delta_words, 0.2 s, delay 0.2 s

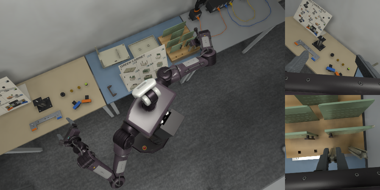R 459 1453 884, -15 94 29, 89 0 45, 15. L -465 1161 119, -69 42 60, 50 -33 80, 110. Base. Camera 2406, 2 96 27, 100 -2 0

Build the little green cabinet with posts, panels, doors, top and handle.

R left 4 up 90 near 1 tipaway 0 close 15 L near 1 B500500500
